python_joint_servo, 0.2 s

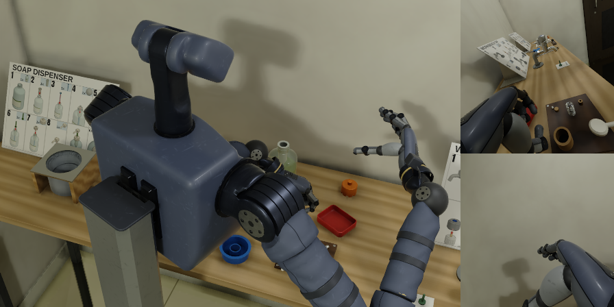R joints 2 45 14 120 118 -47 15, 456 -214 1345, 2 98 -18, 92 5 40, 96, tips 15 -12 123, 21 106 124, 4 106 125, -13 107 122, -28 104 102. L joints 26 21 -51 88 63 -46 -19, 469 -36 948, -12 -32 -94, -55 81 -21, 11, tips 17 -29 106, 18 -66 108, 6 -44 74, -10 -40 66, -22 -39 60. Torso joints 896. Base. Camera -577 -716 2201, 57 52 -64, 67 -74 -1
right.servo_j([0.041, 0.792, 0.249, 2.094, 2.052, -0.815, 0.266])
right.gripper.move(0.096)
right.move_thumb(0.015, -0.012, 0.123)
right.move_index(0.021, 0.106, 0.124)
right.move_middle(0.004, 0.106, 0.125)
right.move_ring(-0.013, 0.107, 0.122)
right.move_little(-0.028, 0.104, 0.102)
left.servo_j([0.461, 0.374, -0.887, 1.542, 1.099, -0.804, -0.324])
left.gripper.move(0.011)
left.move_thumb(0.017, -0.029, 0.106)
left.move_index(0.018, -0.066, 0.108)
left.move_middle(0.006, -0.044, 0.074)
left.move_ring(-0.010, -0.040, 0.066)
left.move_little(-0.022, -0.039, 0.060)
torso.move(0.896)
base.move(0.000, 0.000, 0.000)

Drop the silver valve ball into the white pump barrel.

right.servo_j([0.041, 0.792, 0.250, 2.093, 2.053, -0.816, 0.265])
left.servo_j([0.539, 0.282, -0.970, 1.442, 1.043, -0.847, -0.398])
left.move_thumb(0.017, -0.028, 0.107)
